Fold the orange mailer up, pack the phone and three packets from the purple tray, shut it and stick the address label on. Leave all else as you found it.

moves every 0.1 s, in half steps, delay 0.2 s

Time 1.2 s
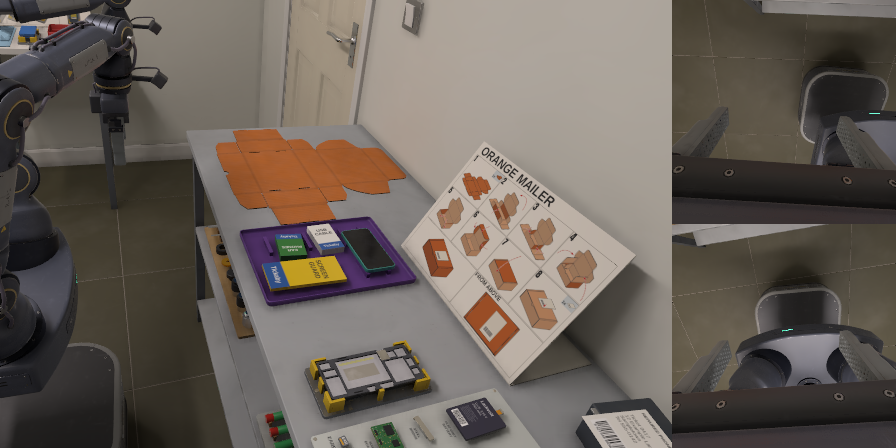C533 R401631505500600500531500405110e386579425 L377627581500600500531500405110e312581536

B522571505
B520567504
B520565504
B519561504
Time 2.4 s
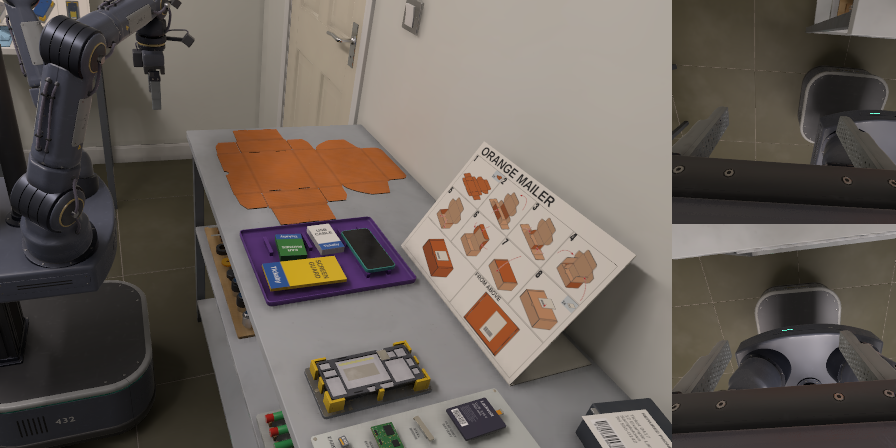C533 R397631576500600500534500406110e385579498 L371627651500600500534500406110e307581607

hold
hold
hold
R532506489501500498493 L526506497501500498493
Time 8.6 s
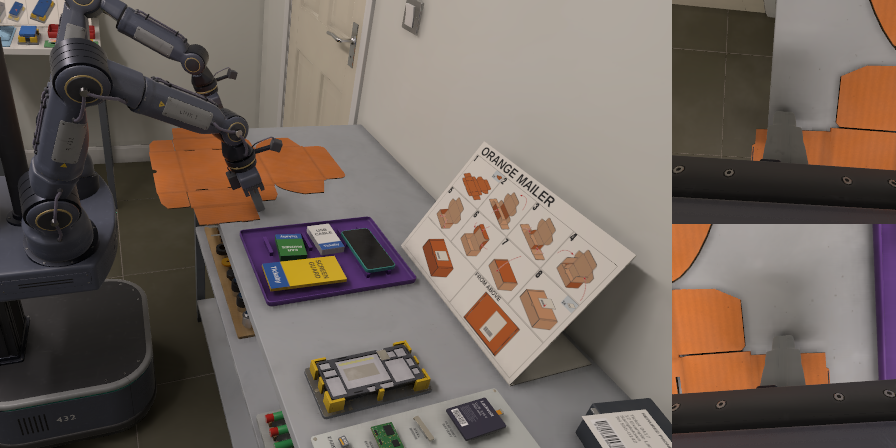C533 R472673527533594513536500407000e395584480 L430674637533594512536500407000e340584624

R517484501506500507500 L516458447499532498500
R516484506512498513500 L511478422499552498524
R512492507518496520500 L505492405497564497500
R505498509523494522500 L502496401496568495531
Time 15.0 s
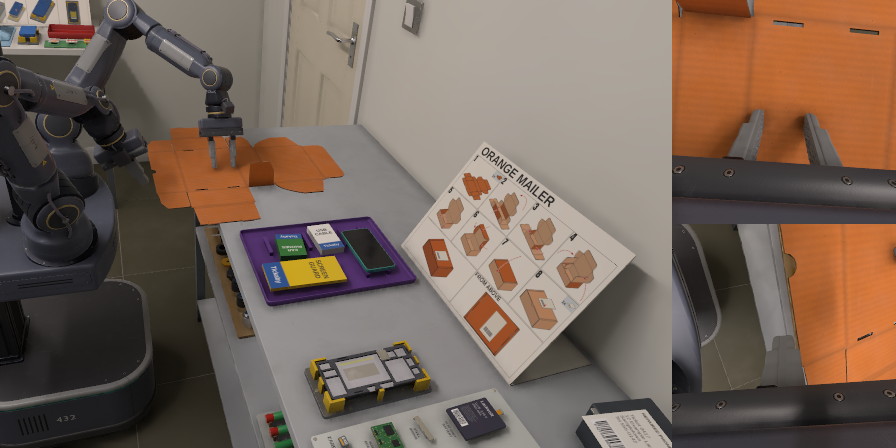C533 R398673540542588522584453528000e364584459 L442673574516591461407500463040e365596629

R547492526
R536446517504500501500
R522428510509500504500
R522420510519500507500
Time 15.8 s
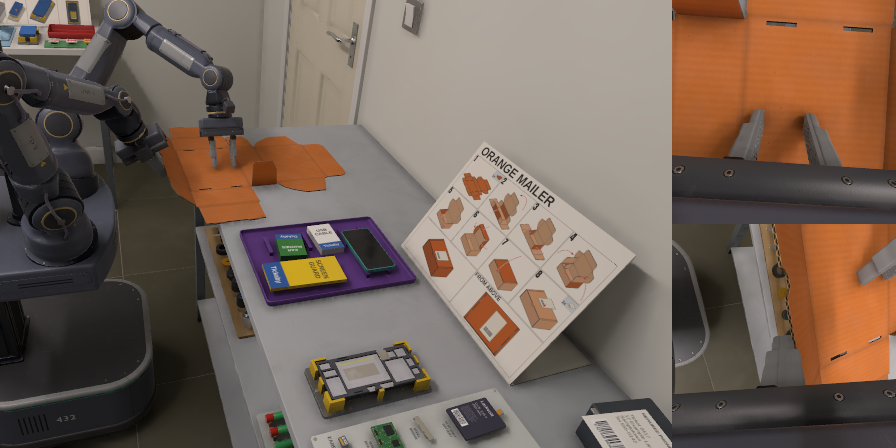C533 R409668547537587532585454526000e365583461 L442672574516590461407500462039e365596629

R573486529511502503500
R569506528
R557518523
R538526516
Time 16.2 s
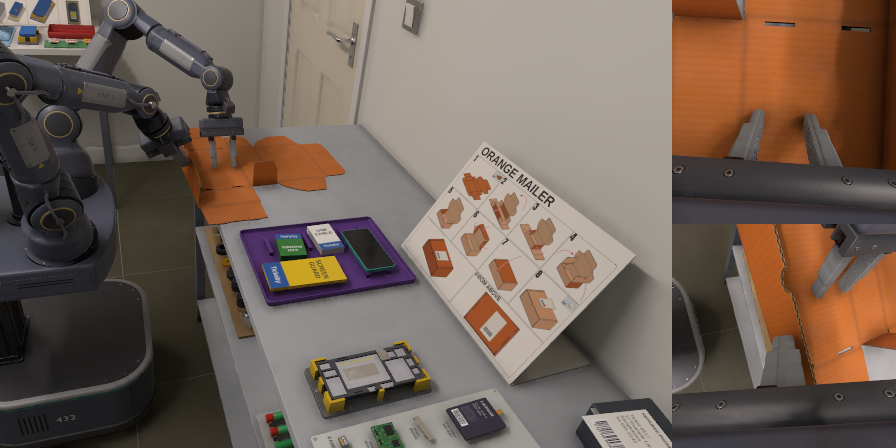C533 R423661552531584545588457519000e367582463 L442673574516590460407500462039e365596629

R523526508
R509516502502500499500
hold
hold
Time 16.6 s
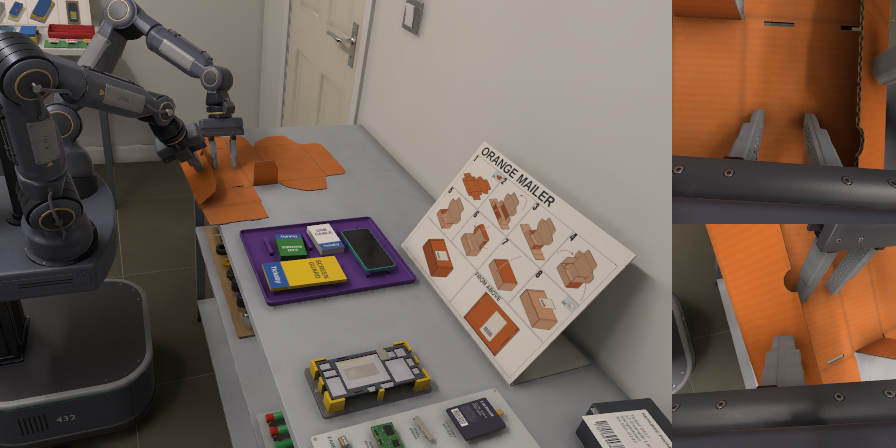C533 R429666555532583546588455519000e375581469 L442673574517590461407501462039e365596629

R501508498
R501508498
hold
hold
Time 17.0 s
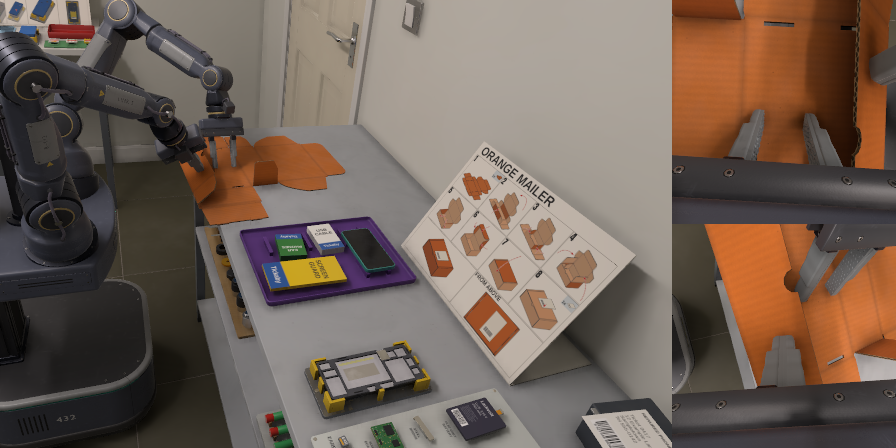C533 R429666555532582547587455519000e375581469 L442673574517590461407501462039e365596629

hold
hold
R493488492498496501500
R481470485498492501500
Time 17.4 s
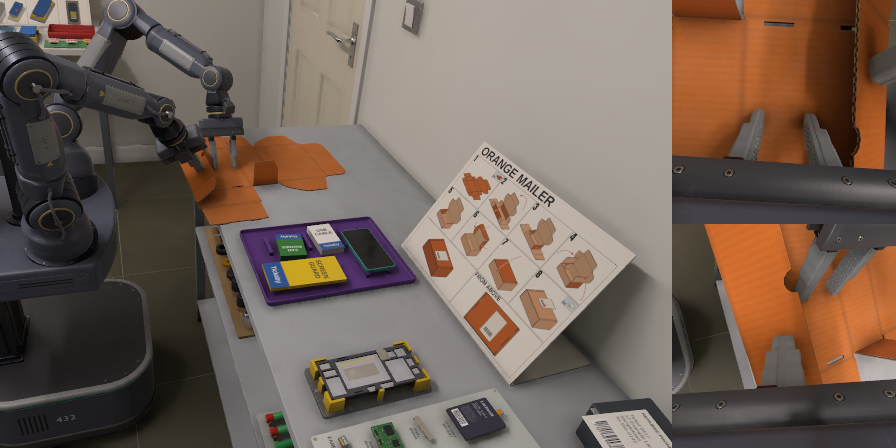C533 R430666555532582547587455519000e375581469 L442673574517590461407501462039e365596629

R457466473498494501500
R436480465496498501500
R434506451489496505500
R451526439484494511500
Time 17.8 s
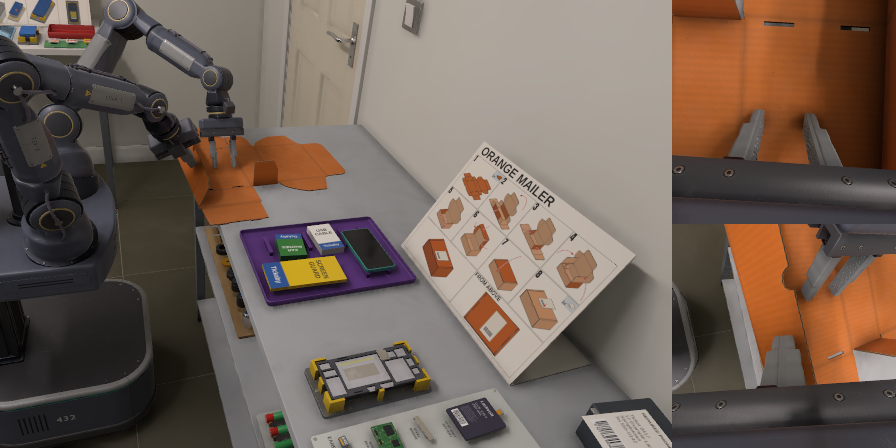C533 R426661553530583547587455522000e369582465 L442673574517590461407500462039e365596629

R474538424486492523500
R493538419490490530500
R510530420494490529500
R527520430496492522500
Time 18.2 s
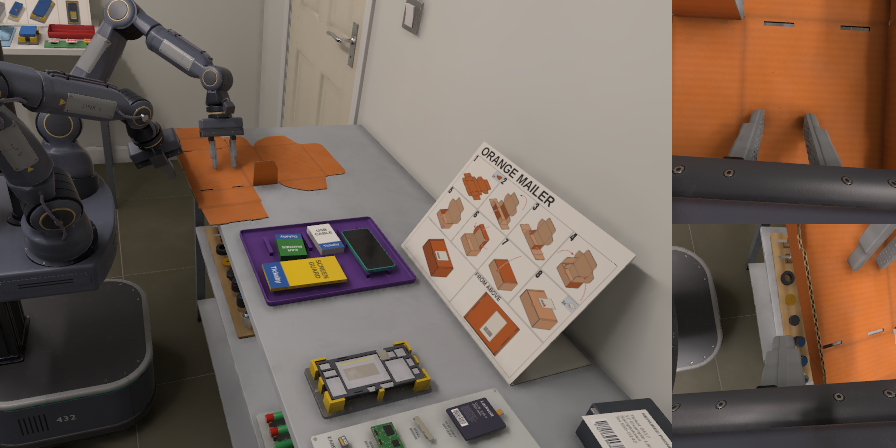C533 R415666539519589541590467530000e359584459 L442673574517590461407501462040e365596629

R551512452498496513500
R569504474496498507500
R574500503494498508500
R569500528495496510500
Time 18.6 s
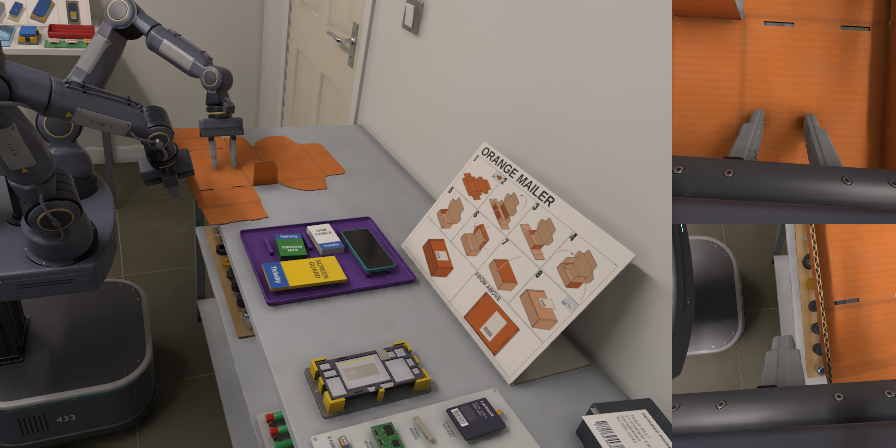C533 R423670526504592540592481535000e362583461 L442673574517590461407501462040e365596629

R552500551493494512500
R536500565491494513500
R516500577492494515500
R498500578493496512500
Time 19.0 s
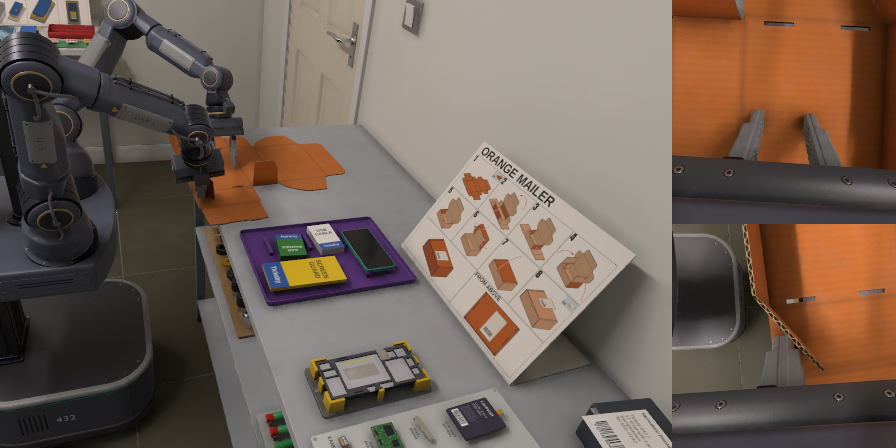C533 R436670532495593535592490539000e378581471 L442673574517590461407500462040e365596629

R472498569496496509500
R452498556
R446498535
R451498518
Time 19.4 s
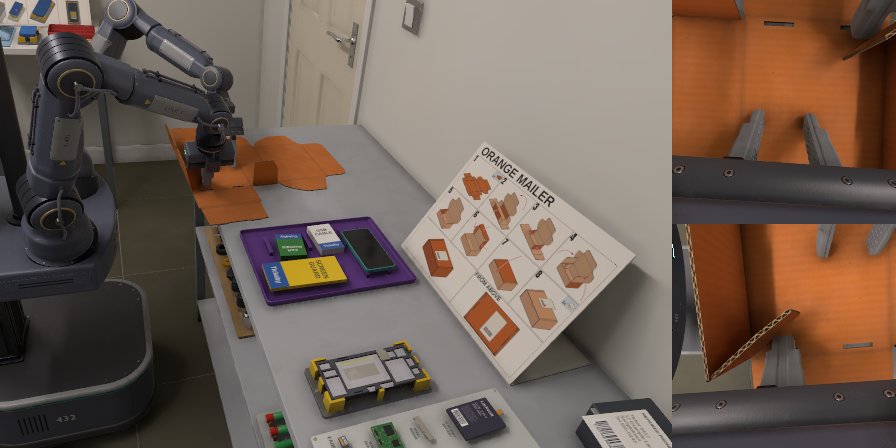C533 R434670547486594531591500542000e390582481 L442673574517590461407500462040e365596629

R470498505
hold
hold
hold
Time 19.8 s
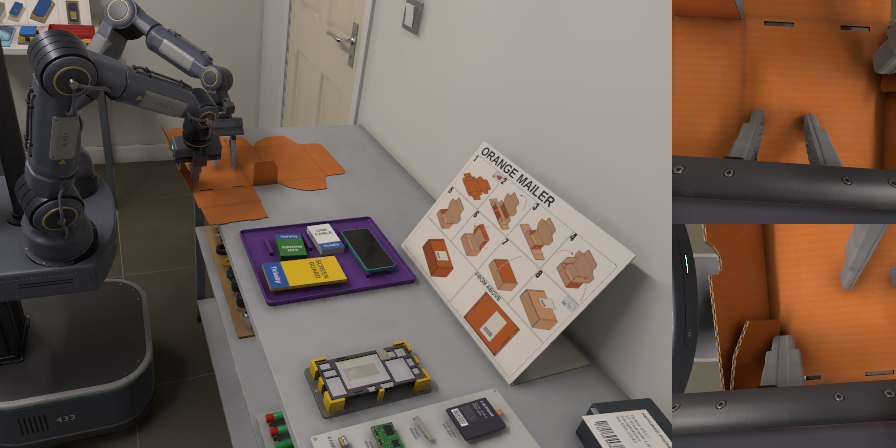C533 R427670551486594531591499542000e387581480 L442673574517590461407500462040e365596629

hold
hold
R500500500
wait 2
R499500498
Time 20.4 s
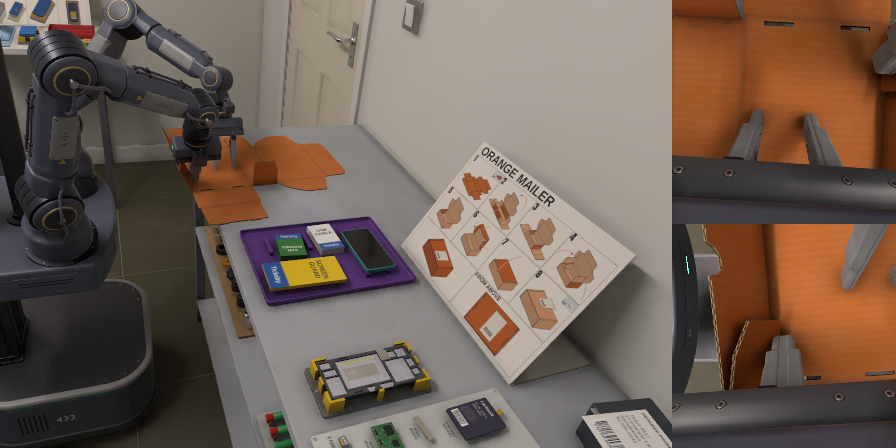C533 R427670551486594531591500542000e388581480 L442673574517590461407500462040e365596629

hold
R504500499
R522500504
R546500509
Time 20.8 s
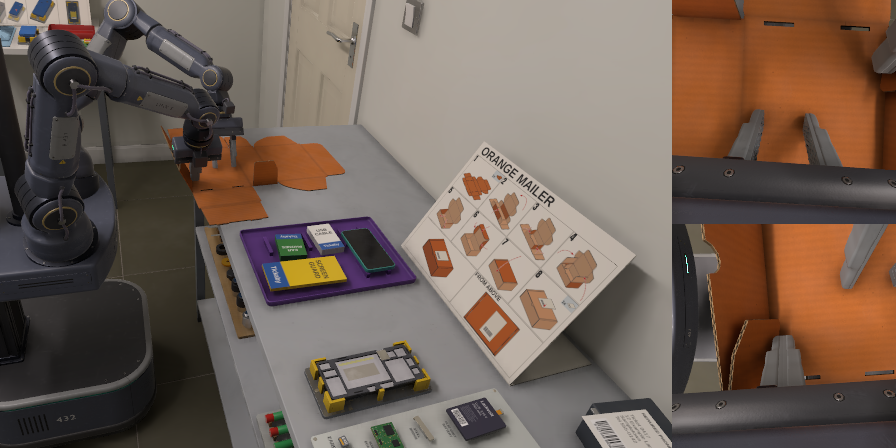C533 R427670551486594532591500542000e388581480 L442673574517590461407500462040e365596629

R563500515
R564500519500500500510
R544498531
R518496541502500501524 L494506500501500502497
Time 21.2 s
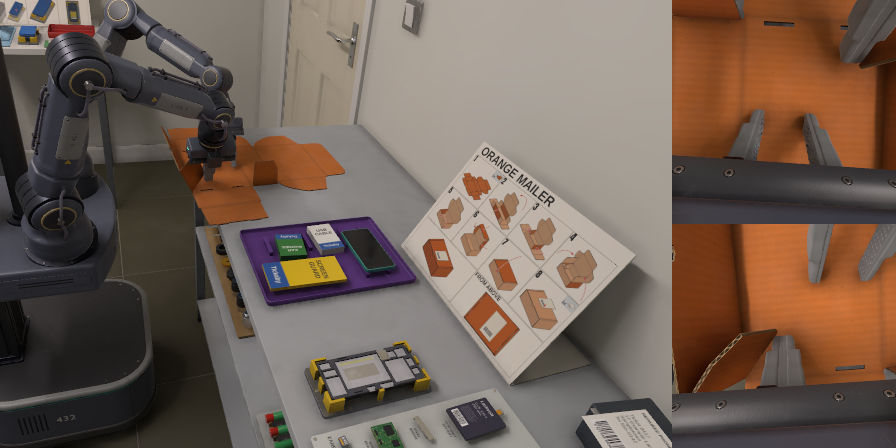C533 R435670552486594531591500542000e393582484 L442673574517590461407500462040e365596629

R492496544504500501500 L488488508
R479496542504500501528 L476466519502498501484
R470496540504500501500 L456442542506498498500
R470496540504500501514 L435434563508496500478
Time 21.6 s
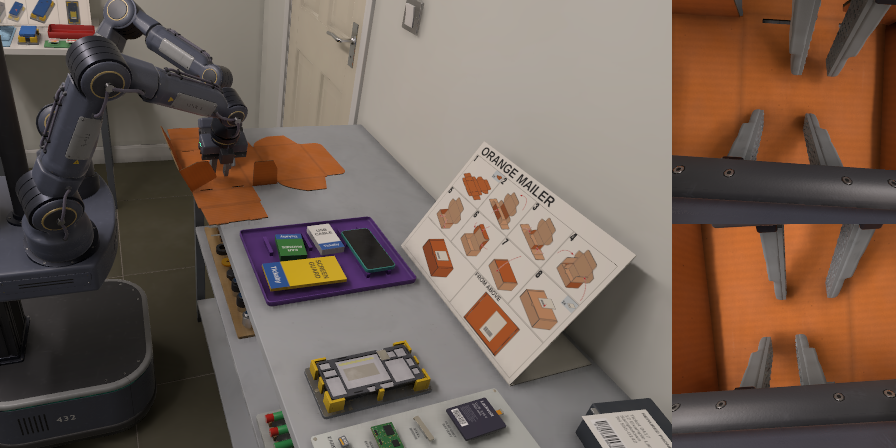C533 R441670559485593532591500542023e399584489 L441672574516591461407500462040e364595629

R469496538504502501500 L422432577509494502500
R470496540505500503514 L419432578509494502490
R471498538 L412442561510494499500
R472498539505500503512 L400450542509494495500
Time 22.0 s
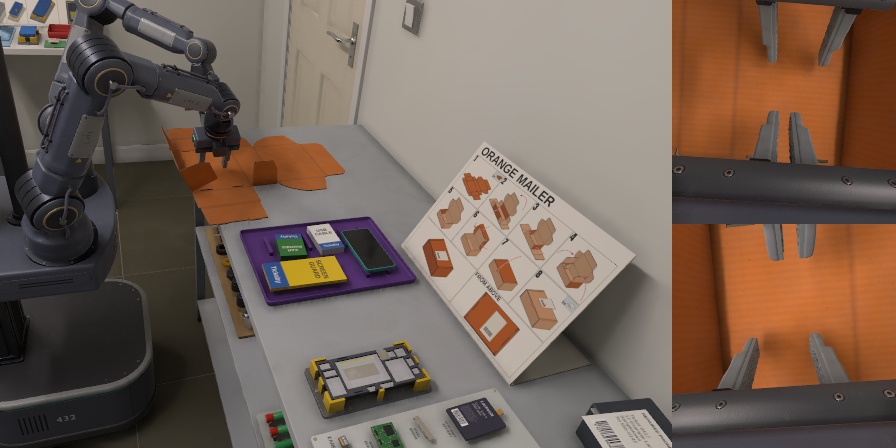C533 R434669569484592535591500542057e398584492 L428658588517593466409502459003e347588628

R473502535 L389468505510494491500
R477510530502500501500 L386490475509494487500
R485522519502500501500 L385508456508494485500
R494528508 L396524459506494486500
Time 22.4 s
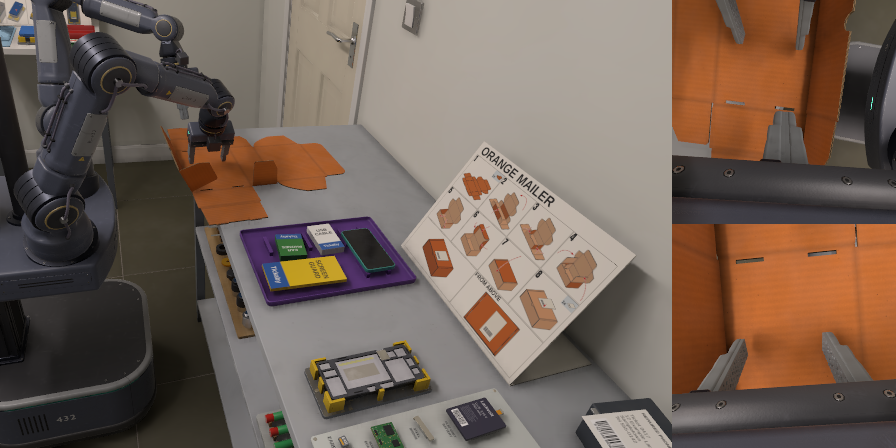C533 R429670577483591538591500542076e399584495 L408650594524593473411510455000e321581618

R498520501 L429564471505496490500
L466596491
R498512499 L489594520
L500564544
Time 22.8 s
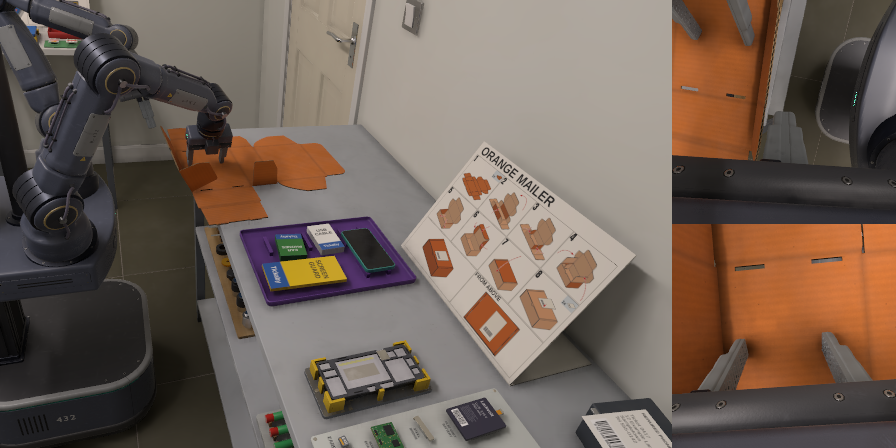C533 R428673578482590539591500542075e401585497 L390659587533592479414520453000e295583600

L518532561
L537512562499502502500
L554500549496504507500
L565498531495504512500
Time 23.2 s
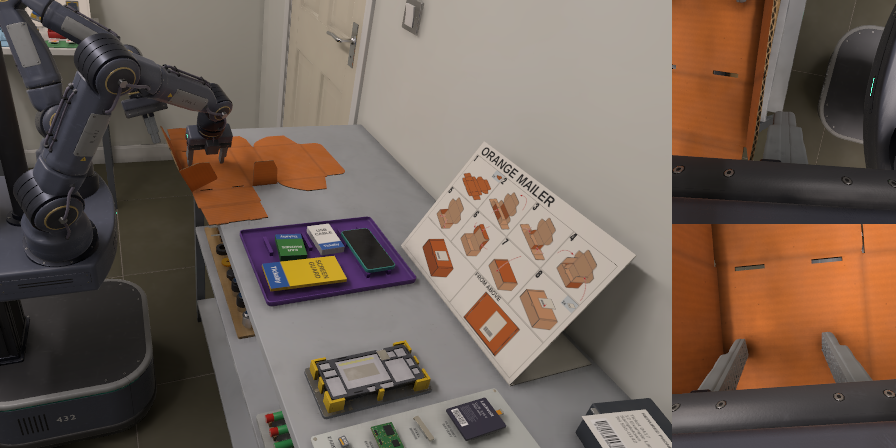C533 R428673578482590539591500542075e400585497 L392670597533592478414519453000e302582604

L573498506496504514500
L575498484494506514500
L567500464494506514500
L556500448493504512500
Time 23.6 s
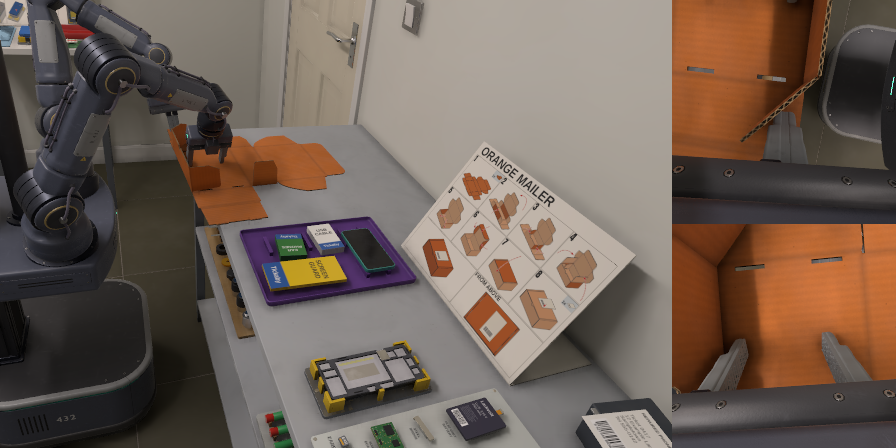C533 R428673578482590539591500542075e400585497 L405670601523594473411510455000e319581617

L535498434496504509500
L511498430
L493498440498500501500
L483498457
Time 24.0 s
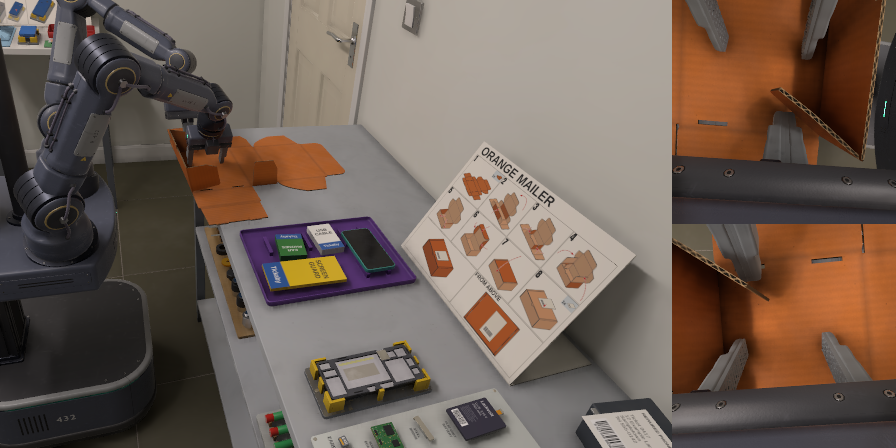C533 R428673578482590539591500542075e400585497 L415670592515594469409501458000e336584625

L484498475
hold
hold
hold
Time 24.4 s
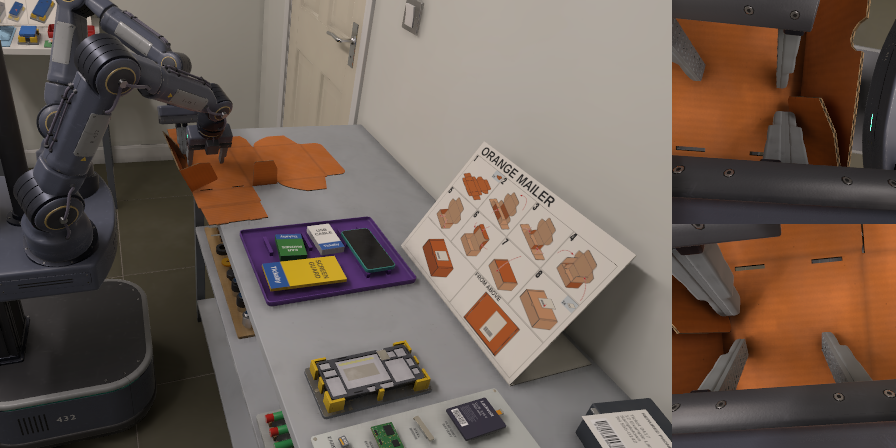C533 R428673578482590539591500542075e400585497 L412670582515594469409500458000e336584624

hold
hold
L500500500
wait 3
L516500518
L534500538e527512521
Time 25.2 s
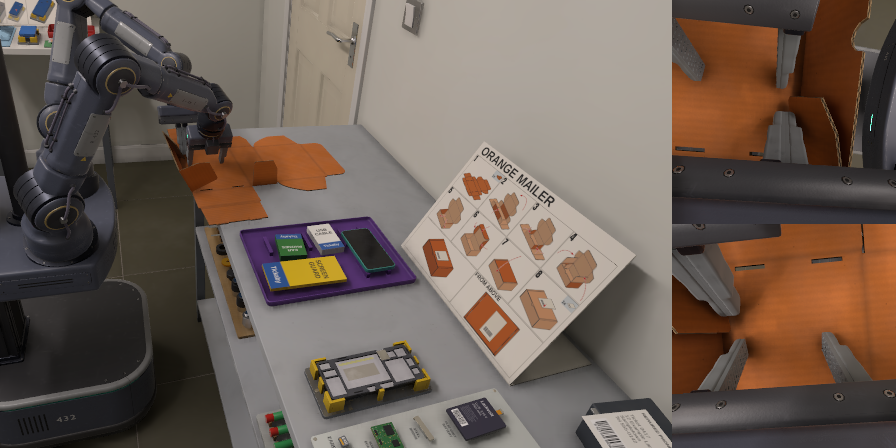C533 R428673578482590539591500542075e400585497 L413670583514594469409500458000e336584624

L551500546e539518526
L558498541500496500500
L555492546492478507500
L550484556482456511500
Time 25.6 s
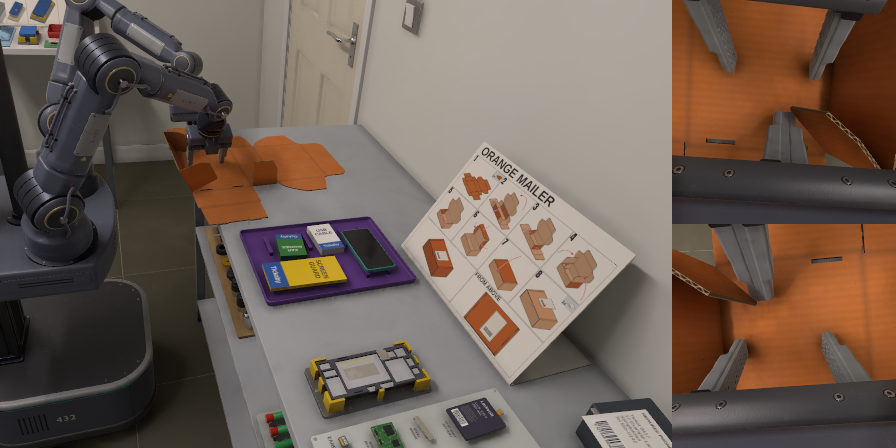C533 R428673578482590539591500542075e400585497 L420671589514594468409500458000e341586627

L534484561475444516500
L521488558473440520500
L515492560470440525500
L511496559467440528500
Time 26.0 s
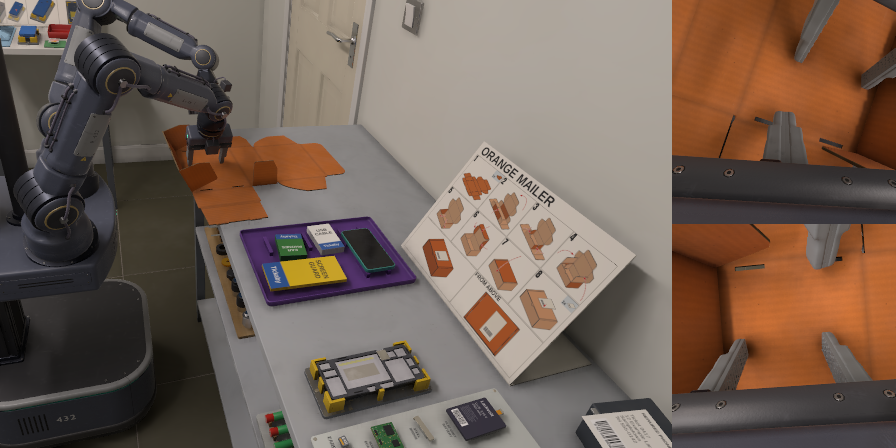C533 R428673578482590539591500542075e400585497 L430668601516591461426485434000e346589630

L509498558466444527500
R498512501499500498500 L509498560467442528500
R498512501502500491500 L511498559467442528500
R498510499506500484500 L511498559469442528500
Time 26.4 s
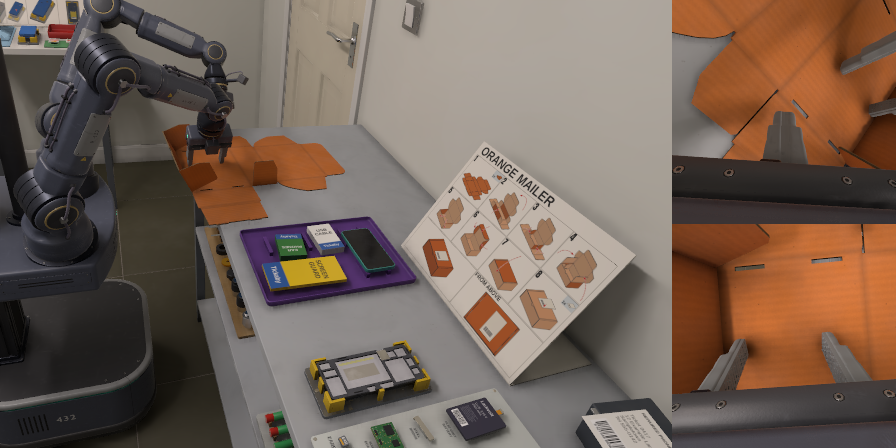C533 R428673578482590539591500542075e400585497 L432667613518583448465456417000e348592634

R498508499509500481500 L512498561467442528500
R498508499508500479500 L511502559469446528500
R498508499508500479500 L511518553475456522500
R498508501506500479500 L511530538484470515500
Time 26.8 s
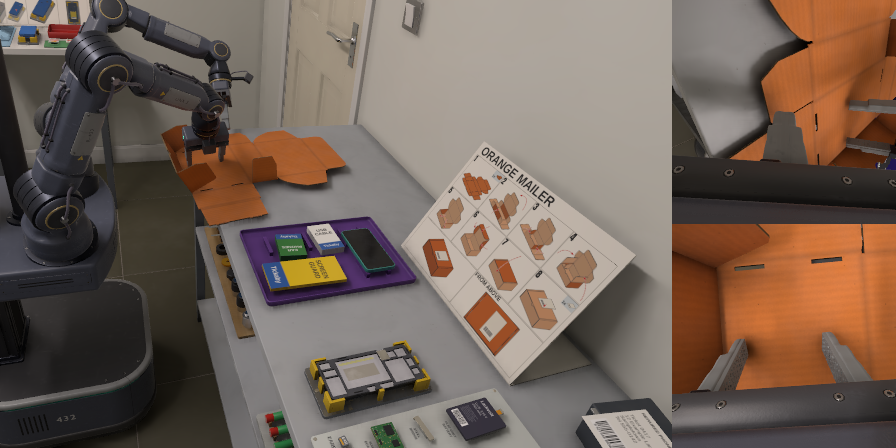C533 R428672578491590543590489541076e398584494 L435667626525575438510435425000e350596639

R498510501504500486500 L512524507492484507500
L515510479
L517496464
R500512500500500500500 L517492464
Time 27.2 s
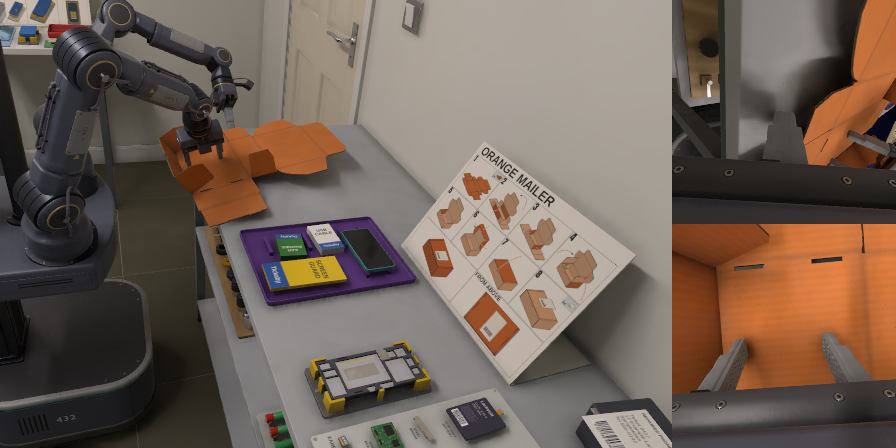C533 R428672578501589546589478541076e394582492 L438672631530571436530429436000e353600643

R500512500498500507500 L514486469
R500514500494500514500 L515476466500502500500
R501514502492500517500 L521464456507502502500
R501514502492500517500 L523458452514500506500
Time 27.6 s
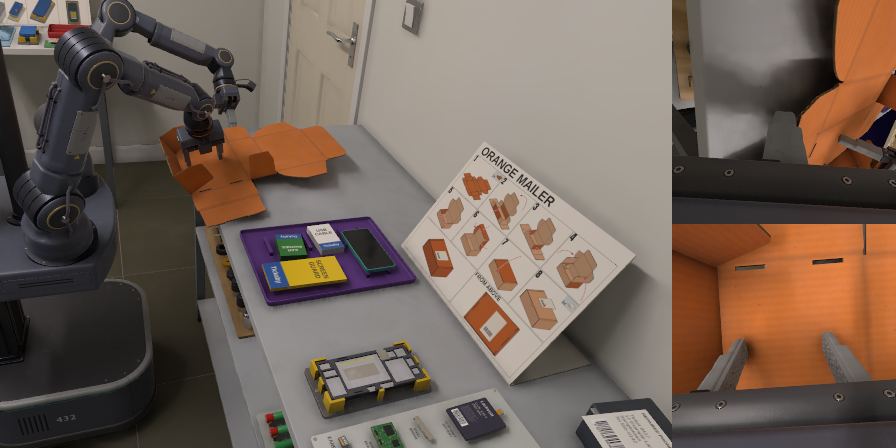C533 R427672578499589545589480541076e394582492 L440671626530571436530430436000e354599641

R500514500494500516500 L526460445519500509500
R500514500494500516500 L526472440522500510500
R500514500496500509500 L526490440524500510500
L524508439524500510500
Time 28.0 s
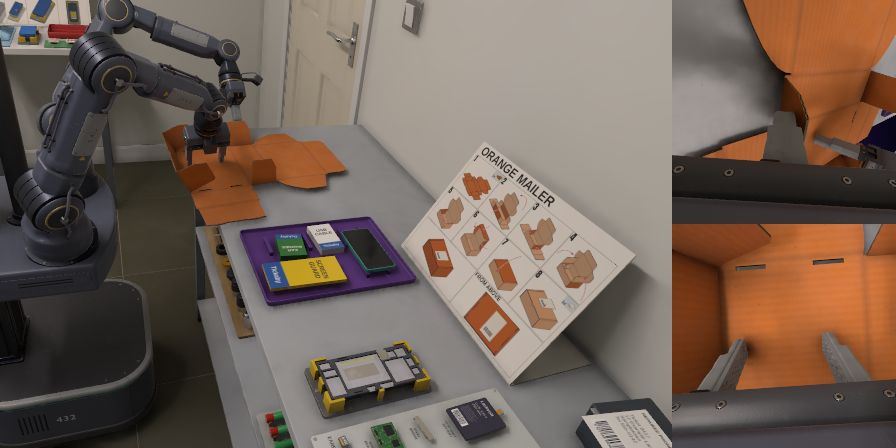C533 R428672578485591540591497542076e399584495 L446663615526579444533438429000e356595635

R500512500500500500500 L523528443524500512500
L519542451522500512500
L511544468519500509500
L507538481514500506500
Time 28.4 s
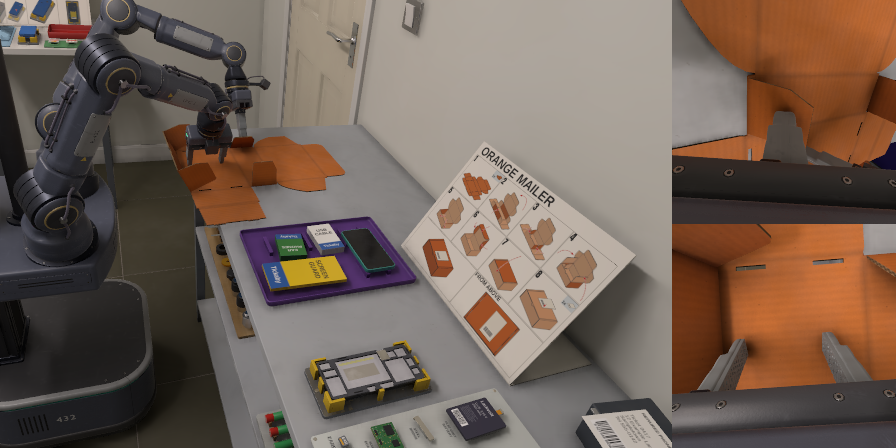C533 R428673578482590539591500542076e401585497 L450664604520588456536452420000e362593627

L502522493
L499508498502500501500
L499504498
hold
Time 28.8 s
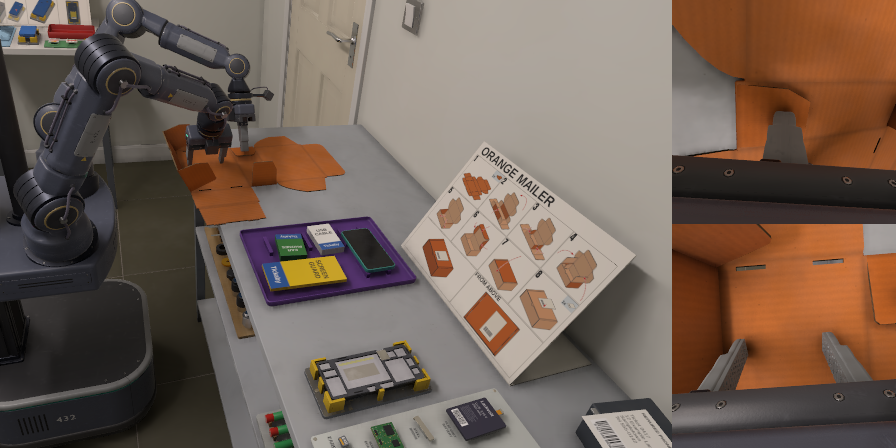C533 R428673578482590539591500542076e401585496 L452672600516593466539462416000e368594623

L500498500
L499474502491502496500
L498444509483506490510
L494416516480516489509
L491410519486528489529
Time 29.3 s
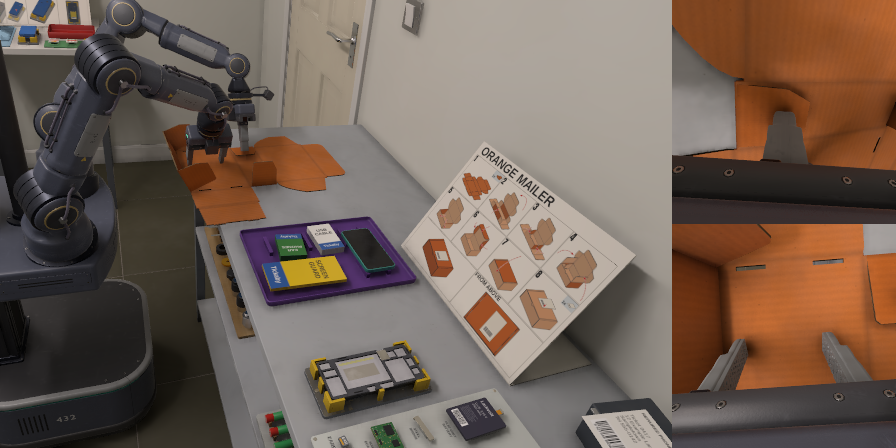C533 R428673578482590539591500542076e401585496 L452670600516592464538461416000e367594623

L489432518499550490500
L487468514514570492540
L487488512521580492540
L487490512522582491540
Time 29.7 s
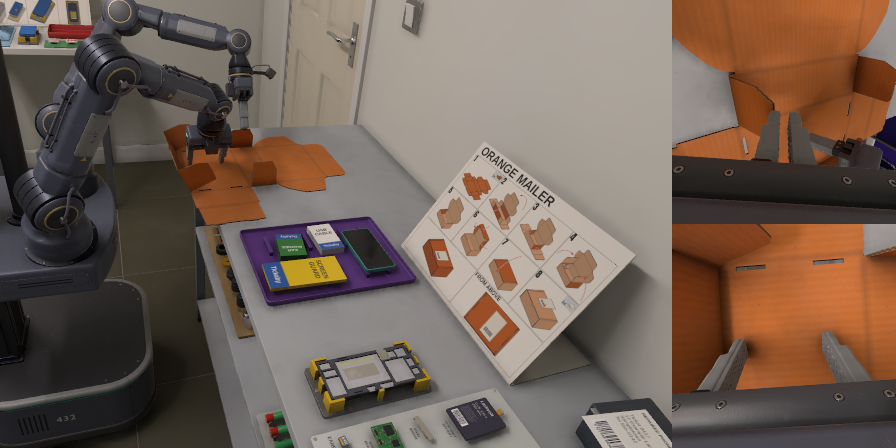C533 R428673578482590539591500542076e401585496 L451655603516587453523451416008e364594627

L487490514524582491535
L489488514525582493540
L492488515525584493528
L492490515522582491532
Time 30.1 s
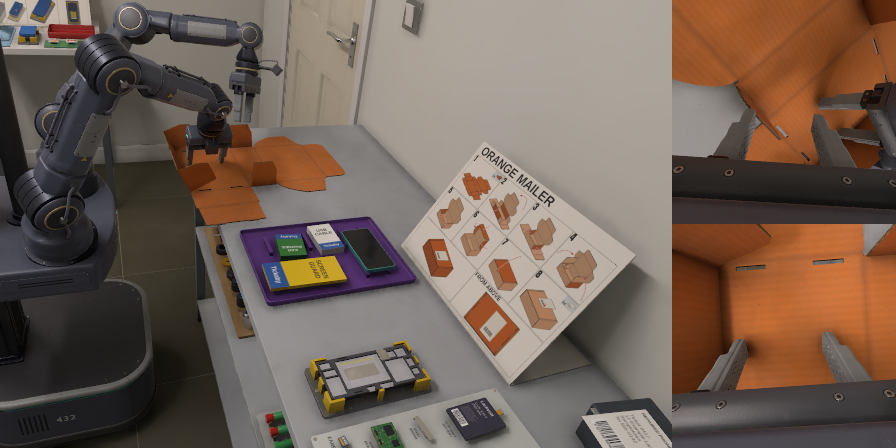C533 R428673578482590539591500542076e401585496 L448652607496594465463466413064e372598625

L492500517522578491500
L494514514519568492500
L496536507513544496500
L494554500
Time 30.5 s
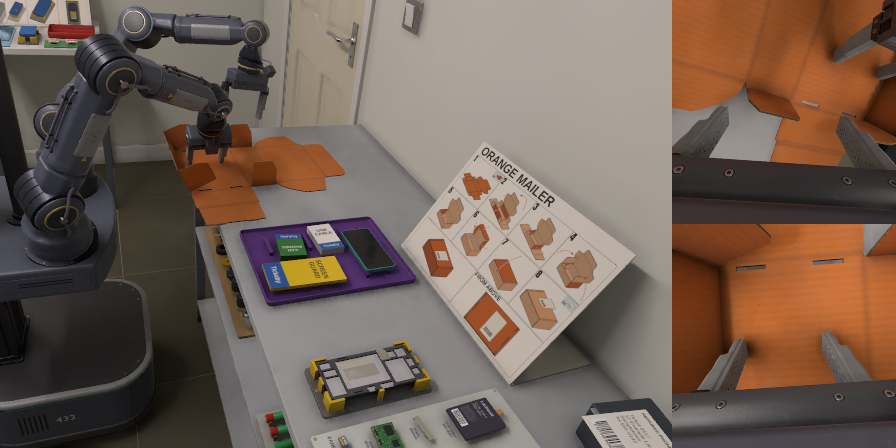C533 R428673578482590539591500542076e401585496 L447650610487598486419482445110e376599621

L483554492
L473536487
L468504484
L468478484
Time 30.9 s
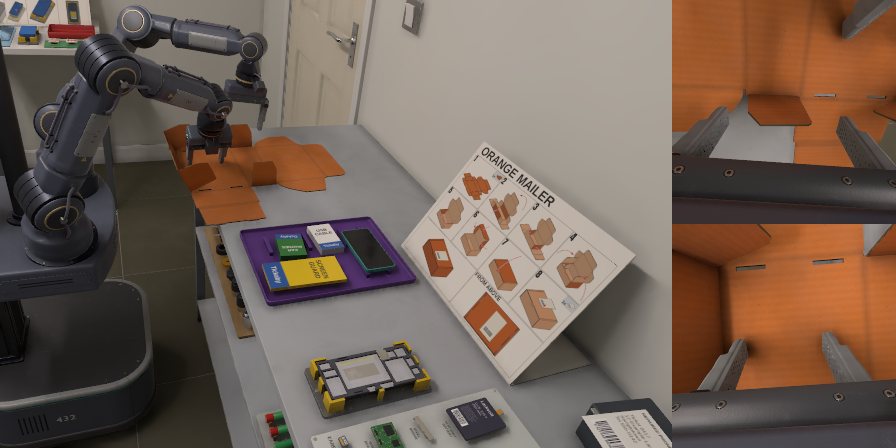C533 R428673578482590539591500542076e401585496 L446658611487599495409486461110e375599622

L466466483
L461468480
L455474480
L450480477
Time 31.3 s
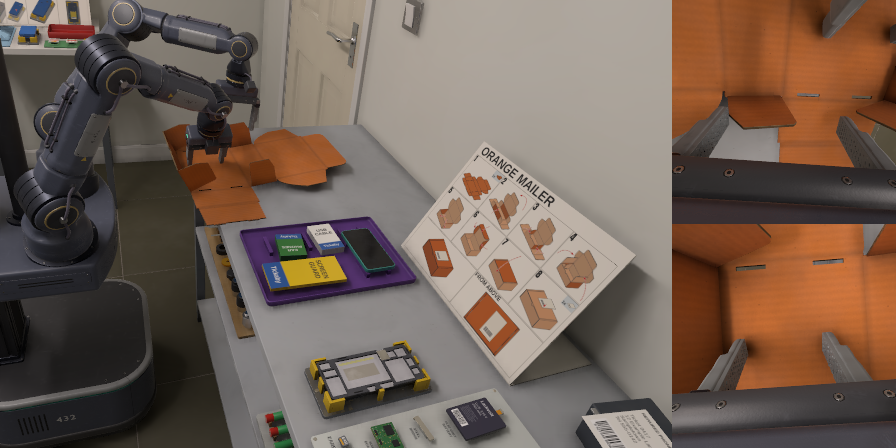C533 R428673578482590539591500542076e401585496 L439658608488599495409487460110e369594622

L450490477500500500500
L449498475499500498500
L454506478501502498500
L459512481503502495500
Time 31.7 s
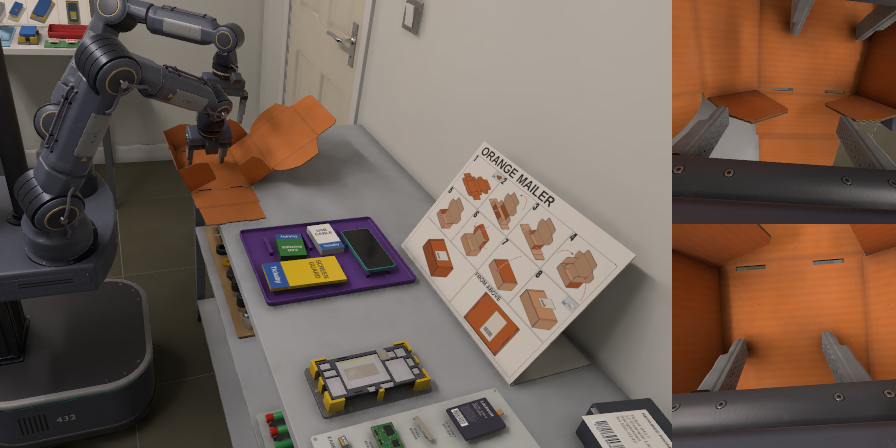C533 R428673578482590539591500542076e401585496 L431653604490599496409490460110e360589622

L462516484505500494500
L467518487503500495495
L479518492
L491518496499500502474
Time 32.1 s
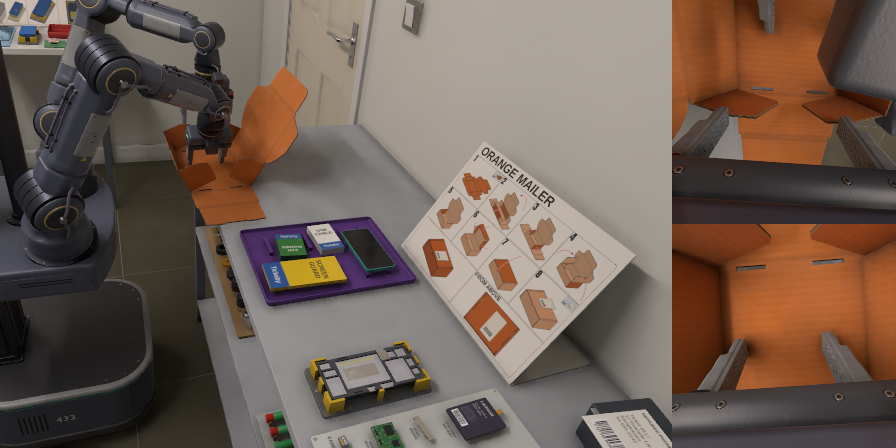C533 R428673578482590539591500542076e401585497 L424653601496600498408496460110e350585621

L498524499497500505500
L498528501
hold
L498524501
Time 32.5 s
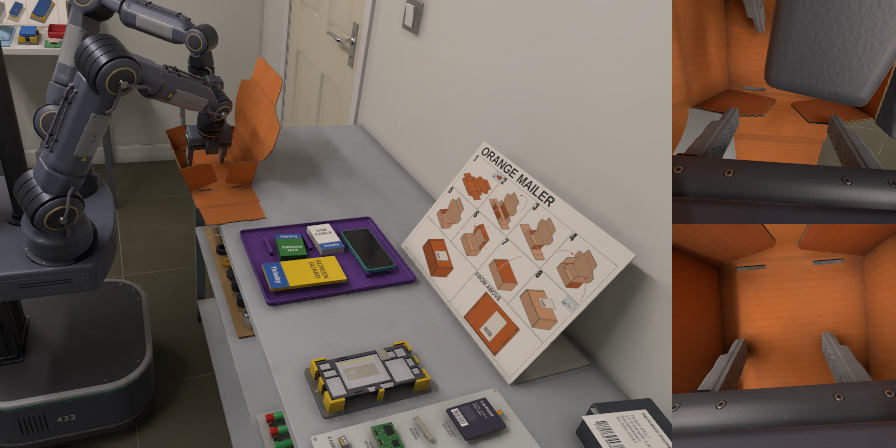C533 R428673578482590539591500542076e401585497 L421655600498600499408498460084e347585621

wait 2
L502522493501498502497
L505520488501498502495
L508520483501500502500
R498508499500500500494 L506522484500500500500
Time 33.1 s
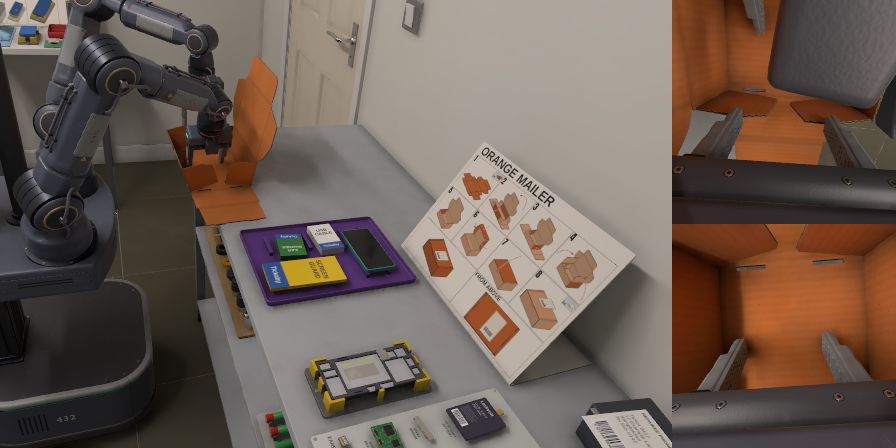C533 R428673578482590539591500542076e401585497 L421655599499600499408498460083e348585621

R498484492500502500500 L507520481
R499454482498504501473 L505520482501500502503
R506414463 L503520482501500502500e520506505
R512394442500504500476 L504520484
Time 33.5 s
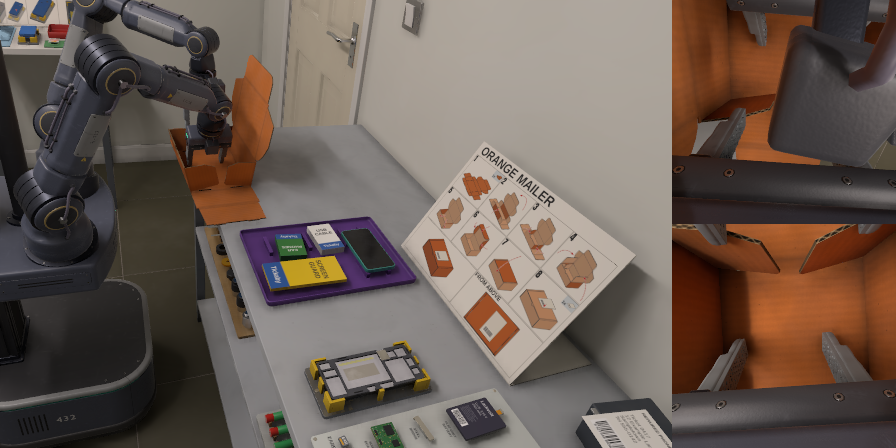C533 R428672578482590539591500542071e400585496 L423656596500600499408499460076e350585620

R517406422502514508500 L499520490
R521428408503528516492
R523470400504544528500 L496516499501500502500
R526502397504554534495
